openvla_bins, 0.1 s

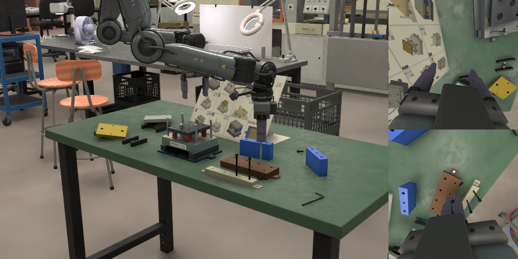R 212 24 1607, 3 96 29, -12 29 -95, 8. L 4 -141 2043, 2 96 28, -90 14 -40, 80. Base. Camera 622, -2 -96 -29

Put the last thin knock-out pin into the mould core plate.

116 120 139 129 117 124 0 128 128 128 128 128 128 218 128 128 128
